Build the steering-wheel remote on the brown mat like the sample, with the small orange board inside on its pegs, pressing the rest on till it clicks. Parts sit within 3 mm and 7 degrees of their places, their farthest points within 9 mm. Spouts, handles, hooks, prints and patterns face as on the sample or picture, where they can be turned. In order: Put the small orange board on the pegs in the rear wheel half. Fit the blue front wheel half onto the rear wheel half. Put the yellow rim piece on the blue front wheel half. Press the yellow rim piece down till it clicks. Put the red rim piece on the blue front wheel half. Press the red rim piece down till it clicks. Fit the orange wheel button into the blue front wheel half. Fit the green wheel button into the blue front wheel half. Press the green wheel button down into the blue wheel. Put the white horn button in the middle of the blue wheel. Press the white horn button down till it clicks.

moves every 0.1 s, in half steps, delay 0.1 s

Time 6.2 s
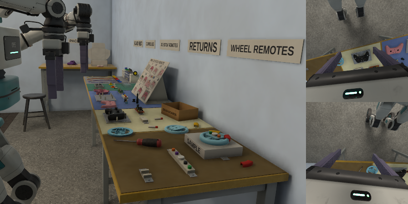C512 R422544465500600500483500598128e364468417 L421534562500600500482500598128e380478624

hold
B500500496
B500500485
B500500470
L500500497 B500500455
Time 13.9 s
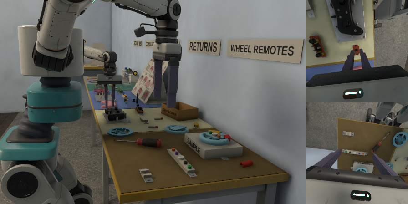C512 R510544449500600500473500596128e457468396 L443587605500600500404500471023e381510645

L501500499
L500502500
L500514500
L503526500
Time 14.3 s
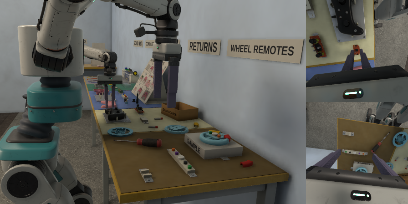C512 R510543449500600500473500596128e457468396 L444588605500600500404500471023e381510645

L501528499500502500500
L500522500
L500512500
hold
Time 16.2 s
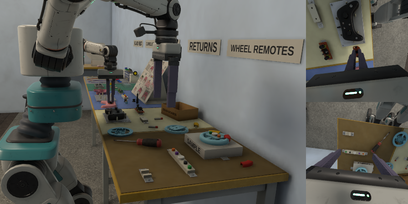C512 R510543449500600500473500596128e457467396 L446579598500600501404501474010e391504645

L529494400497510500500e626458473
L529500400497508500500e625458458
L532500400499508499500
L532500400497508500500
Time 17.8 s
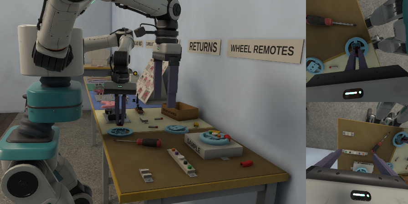C512 R510544449500600500473500596128e457467396 L468584518499600500400499499010e465495590

hold
L500500500
hold
L500506500
L500516500
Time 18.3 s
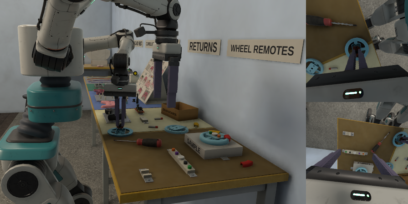C512 R510543449500600500473500596128e457467396 L468585518500600500400500500010e465496590

L501520499
L501516499
L500512500
L500512500
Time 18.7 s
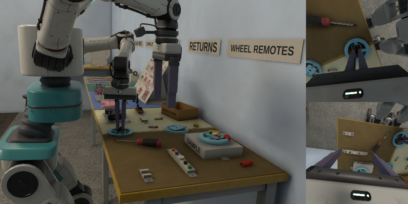C512 R510543449500600500473500596128e457467396 L469589518500600500400500500010e466498589

L500508500
hold
hold
L500500500500500500540
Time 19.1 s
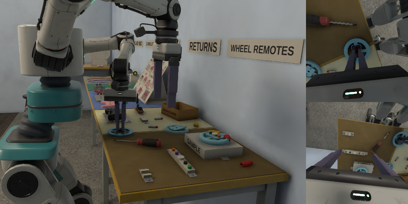C512 R510543449500600500473500596128e457467396 L469591518500600500400500500010e466499589

hold
hold
hold
hold
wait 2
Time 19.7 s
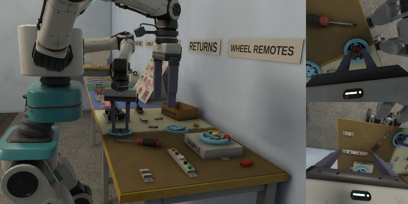C512 R510543449500600500473500596128e457467396 L469591518500600500400500500051e466499589

hold
L500494500
L500480500
L516468506500504500500
L543460514500512500500
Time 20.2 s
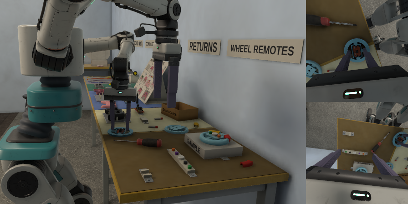C512 R510543449500600500473500596128e457467396 L469590518500600500400500500050e466498589

L568466520500520500500
L585484525500530500500
L595498528500538500500
L598500528500540500500
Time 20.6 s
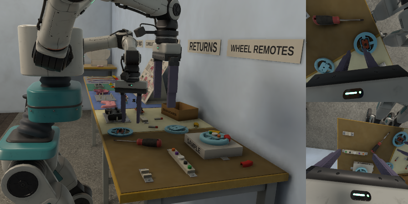C512 R510543449500600500473500596128e457467396 L482582522500600500401500515050e464497592

L598500528501542499500
L597502530501542499500
L598500528500540497500
L598500528499540499500
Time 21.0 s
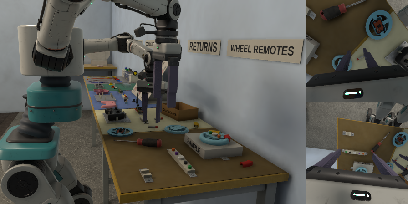C512 R510543449500600500473500596128e457467396 L504582528499600500410499544050e466501591

L595504525501542499500
L588510524501542499500
L569514519500536497500
L540522512500526497500
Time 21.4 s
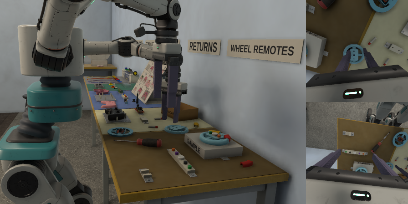C512 R510543449500600500473500596128e457467396 L524583533499600500427499569050e468506582

L517520505500516497500
L506510500
L503502500
L500500500501500499500
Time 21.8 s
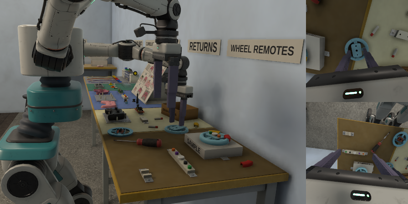C512 R510543449500600500473500596128e457467396 L529587535499600499437500578050e469509578

L500500500
L501506499
L501520499
L500528500
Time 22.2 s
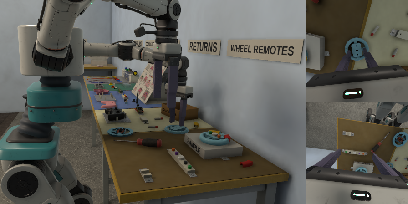C512 R510543449500600500473500596128e457467396 L530587535500600500437500578050e469510578

L499526499
L499516499
L500506500
hold
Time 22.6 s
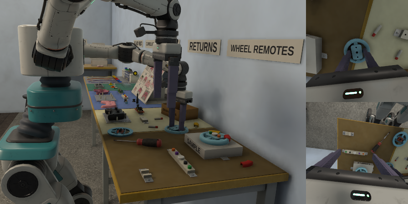C512 R510543449500600500473500596128e457467396 L529592535500600500437500578050e469512577

L500502500
hold
hold
L500502500500500500460
L500502500500500500460
L500502500500500500460
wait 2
L501502499500500500490
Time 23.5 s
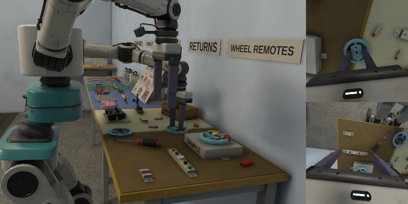C512 R510543449500600500473500596128e457467396 L529592535500600500437499578041e469512577

L501500499500500500490
L501488499499500499490
L499472499499498499500
L489446498500492500500
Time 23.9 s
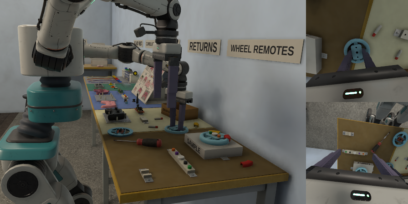C512 R510544449500600500473500596128e457467396 L530592535500600501437499578040e469512577

L473430495500486500500
L447436488500474500500e490444539
L424452481500464503500e484448542
L411472477500460503500e484466542
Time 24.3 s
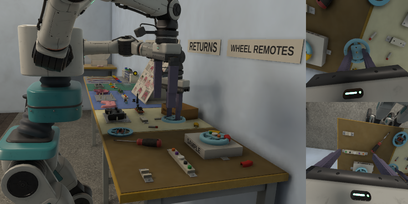C512 R510544449500600500473500596128e457468396 L523579533501600500428501570040e468503583

L406486476499460501500
L404494476499460501500
L404500476500460503500
L402502475500460503500
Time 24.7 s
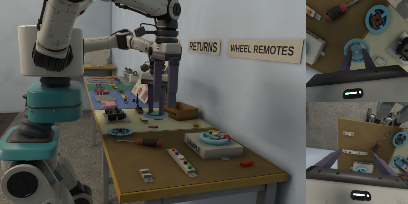C512 R510543449500600500473500596128e457468396 L503574528501600500411501545040e464496592

L405502475499458501500
L411512477499458501500
L424524481499462501500
L452530487499470501500e502498491
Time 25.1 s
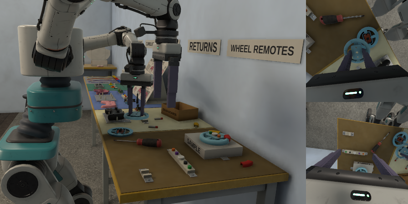C512 R510543449500600500473500596128e457468396 L482576524501600500401501516040e463493594

L480528493499480501500e504502490
L494516498500490500500e503506497
L499506499500496500500e501504499
L500500500
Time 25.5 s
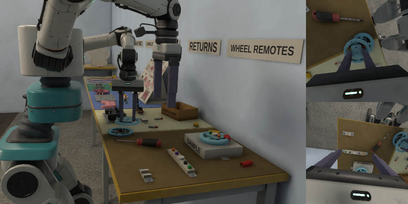C512 R510544449500600500473500596128e457468396 L476581522500600500400500500040e463493593

hold
L499502499
L487510494
L474520485
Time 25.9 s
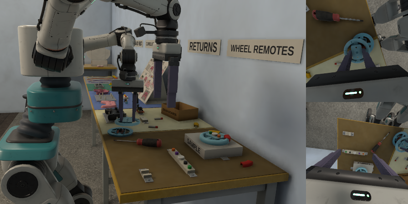C512 R510543449500600500473500596128e457468396 L475582522500600500400500499040e463493593

L468526482
L469524483
L481520488
L494514495
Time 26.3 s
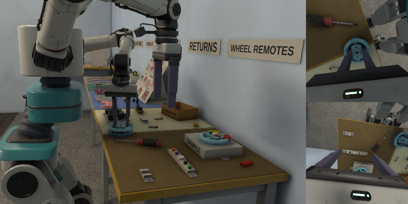C512 R510543449500600500473500596128e457468396 L469587518500600500400500500040e465495590

L500512500
L500512500
L500516500
L500522500
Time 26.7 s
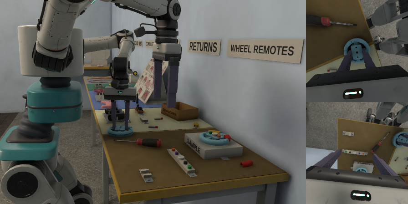C512 R510543449500600500473500596128e457468396 L469590518500600500400500500040e465497589

L500530500
L500540500
L500542500500500500500
L503502500
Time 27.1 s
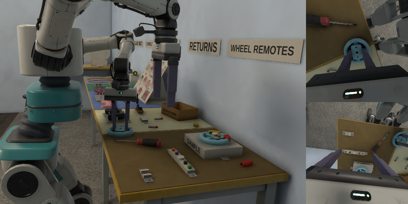C512 R509543449501600500473500596128e457467396 L469590518499600500400499500040e466498589

hold
hold
hold
hold
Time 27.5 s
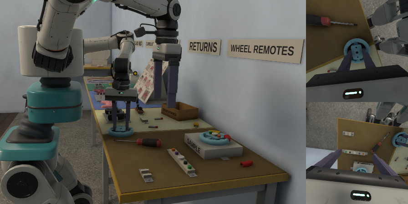C512 R510543449500600500473500596128e457468396 L469590518499600500400499500040e466498589

L500500500
L503490500
L510480498
L538480493
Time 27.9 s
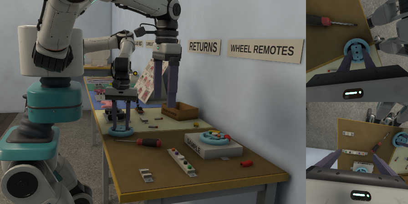C512 R510543449500600500473500596128e457468396 L470589518499600500400499500040e466497589

L566488489
L581496487
L588498485
L591498485
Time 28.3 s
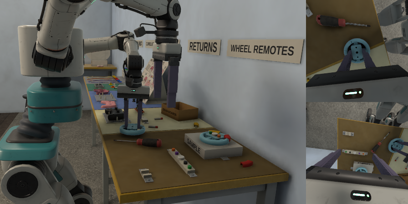C512 R510543449500600500473500596128e457468396 L484587515498600500400498500040e466498586

L588500485
L586502485
L579506487
L553512491
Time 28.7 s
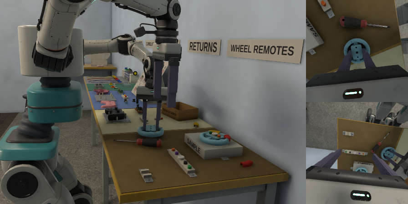C512 R510543449500600500473500596128e457468396 L503587511498600500400498500040e469503577

L527516497
L511516499
L503512500
L500508500
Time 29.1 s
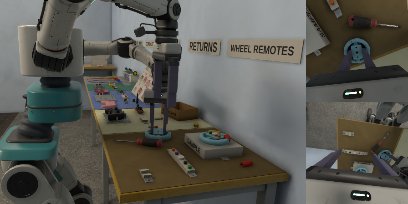C512 R510543449500600500473500596128e457468396 L509590511499600500400499500040e469506572

hold
hold
L500504500500500500510
L500504500500500500508
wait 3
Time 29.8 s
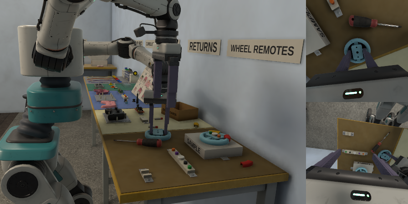C512 R510543449500600500473500596128e457468396 L509590511499600500400499500048e469506572

hold
L499496499
L499484499
L500456503
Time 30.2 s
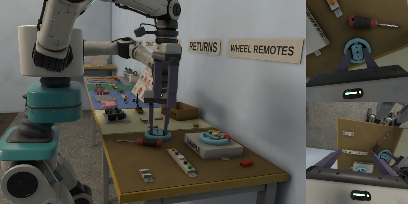C512 R510544449500600500473500596128e457468396 L509590511499600500400499500048e469506572

L502428513
L506426532
L514448560
L514472566500500500500
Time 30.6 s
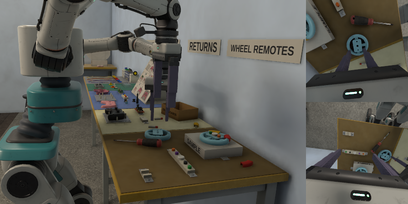C512 R510543449500600500473500596128e457468396 L510576515500600500400500500048e468499576

L510490552
L506498529
L502500513
hold
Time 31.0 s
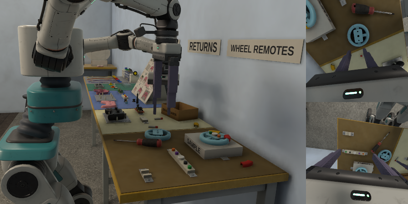C512 R510543449500600500473500596128e457468396 L512573525500600500400500500048e467497584

hold
hold
B501500505
B505500519
R501500501 B510500537
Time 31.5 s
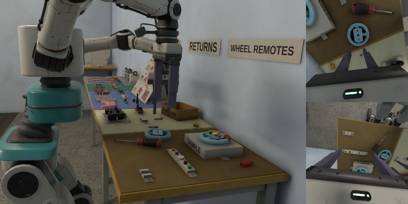C512 R511543450500600500472500596128e458468396 L512573526500600500400500499048e466497585

L502502504 B513501551
R502500504 B514501554
B512501548
B508500533
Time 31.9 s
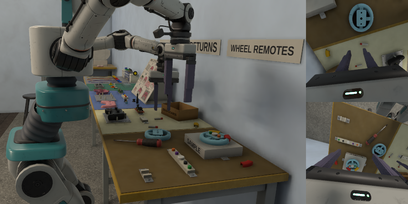C512 R523543471500600500458500591128e477468408 L513573546500600500401500484048e460497596

R500502497 B504500515
R498500496
L500500497
hold
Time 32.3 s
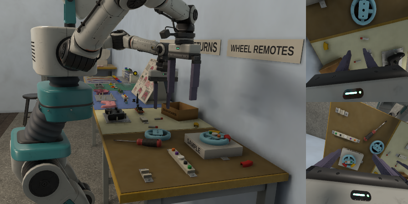C512 R526543476500600500454500589128e486467414 L513573551500600500402500480048e456497600

hold
hold
R501500499
R501500493500502500500
R503500481500508500500
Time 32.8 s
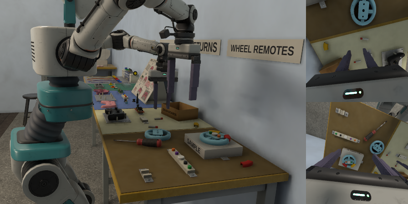C512 R526543476500600500454500589128e485468413 L513573551500600500402500480048e456497600

R507502468501512499500
R509506457501516499500
R507510450501518499500
R505514446501522499500
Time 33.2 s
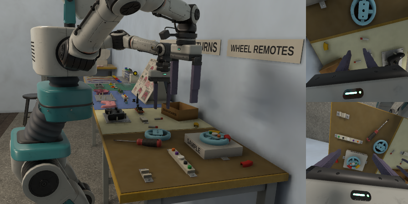C512 R527544468501600501464499593128e483472408 L513573551500600500402500480048e456497600

R502520443501522501500e479544460
R498528448503522503500e482552463
R496538456502522504500e486562464
R494544468503520505500e495574472
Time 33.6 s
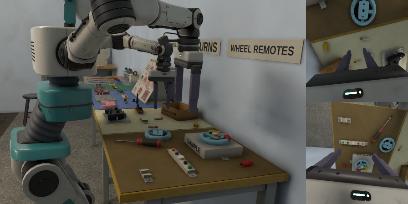C512 R527548458501600503478497597128e478483399 L513573551500600500402500480048e456497600

R491548484503516505500e503582479
R490550499502512507500e512580489
R489550512500508506500e521582497
R492548525500504506500
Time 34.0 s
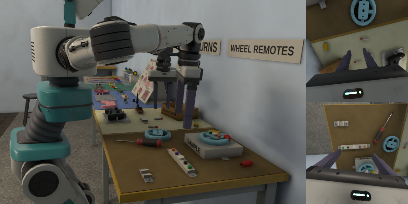C512 R525560454496600506491493599128e479500394 L513574551500600500402500480048e456497600

R495540539e535572521 Le500500500
R496534544497498500500e539564529
R500524548497494497500e542552537
R500518548497492497500e541542539
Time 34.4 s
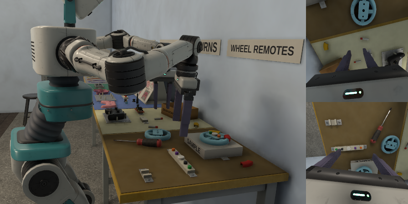C512 R524568463495600505491494599128e486516398 L513573551500600500402500480048e456497600

R503512545496492496500e538528536
R504506541494494495500e536522537
R504502535495494493500e529514531
R502500528497494495500e521508524
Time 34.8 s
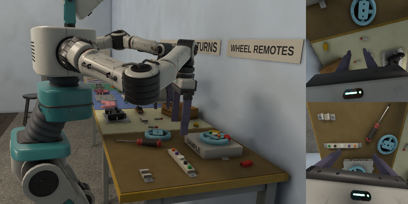C512 R525571472497600502486498599128e494524406 L513573551500600500402500480048e456498600

R503500518e515504519
R502500510499498499500e509500511
Re503500503
hold
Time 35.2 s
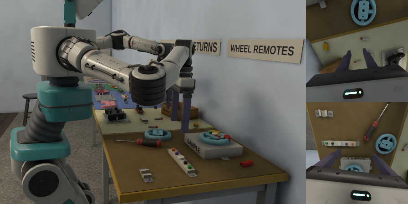C512 R526571476500600499483501599128e498525410 L513573551500600500402500480048e456498600

R500500500
hold
R500500503500500500460 L500500503
R505500512500502500460e509500511 L498498511
R512500529500504500460e520496523 L495498527
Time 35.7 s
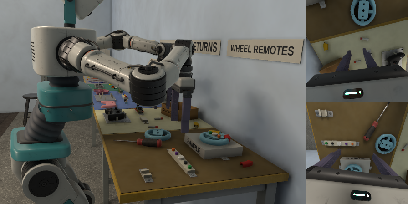C512 R526571476500600499483501599128e498525410 L513573551500600500402500480048e456498600

R522502554500506500500e535492542 L489498554
R530504575501508499460e545494561 L486500576
R536504586501510499465e548490575 L484500585
R538502590500508500500e546486581 L484500579
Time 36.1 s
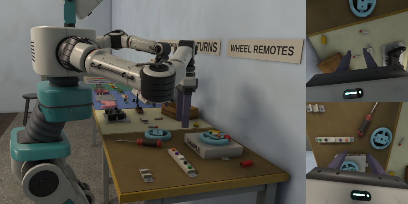C512 R530571487500600500487500599073e506524419 L511573562500600500402500480048e452497608

R537502591500508500500e540484584 L489500557
R537504591501508499500e534488586 L495500536
R538504590501508499500 L497500516
R538504590501510499500
